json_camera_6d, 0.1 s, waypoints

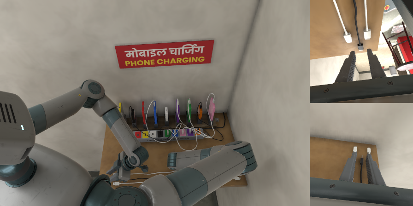R 329 332 1104, 92 25 30, 0 76 -65, 26. L -227 366 1113, -60 53 59, 3 76 -65, 32. Base. Camera 1962, -6 -65 -76
{"right": {"position": [0.329, 0.332, 1.104], "rotation": [0.393, -0.599, -0.698, 0.002, 0.759, -0.651], "gripper": 0.026}, "left": {"position": [-0.227, 0.366, 1.113], "rotation": [0.796, 0.375, 0.476, 0.032, 0.758, -0.651], "gripper": 0.032}, "base": [0.000, 0.000, 0.000]}

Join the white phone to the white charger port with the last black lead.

{"right": {"position": [0.335, 0.338, 1.106], "rotation": [0.370, -0.609, -0.702, 0.003, 0.756, -0.654], "gripper": 0.025}, "left": {"position": [-0.227, 0.369, 1.117], "rotation": [0.778, 0.390, 0.492, 0.030, 0.759, -0.650], "gripper": 0.032}, "base": [0.000, 0.000, 0.000]}
